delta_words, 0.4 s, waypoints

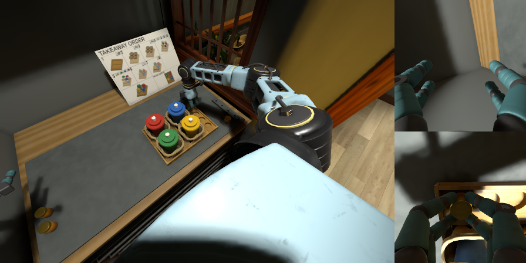R -39 572 543, 0 100 0, 64 0 -77, 10, tips 18 -12 130, 19 14 130, -19 15 130, -19 -12 130. L -542 346 123, -45 30 84, -2 94 -35, 83, tips 19 50 131, 19 -49 131, -19 -50 131, -19 50 131. Base. Head -45 57. Camera 1475, 0 84 54, 100 0 0

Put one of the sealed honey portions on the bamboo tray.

R down 1 tipaway 0 open 5t500497501i500503500m500503500r500497500 L right 0 tipaway 0t500501500r500500500 B500500500 E501500
